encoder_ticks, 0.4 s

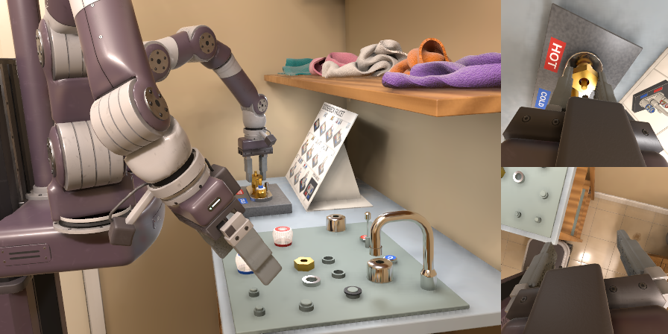R joints 68 2 23 124 51 46 -134, 276 -393 187, 50 23 -83, 43 -90 1, 94. L joints 41 32 32 73 -6 41 67, 400 500 75, -2 8 -100, 97 22 0, 35. Torso joints 715. Base. Camera 230 -970 423, 10 97 -21, 99 -12 -6
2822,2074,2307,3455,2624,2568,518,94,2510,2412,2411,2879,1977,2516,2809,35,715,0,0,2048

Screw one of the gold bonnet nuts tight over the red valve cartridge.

2822,2075,2307,3454,2624,2568,518,94,2532,2440,2392,2856,2048,2557,2734,23,715,0,0,2048
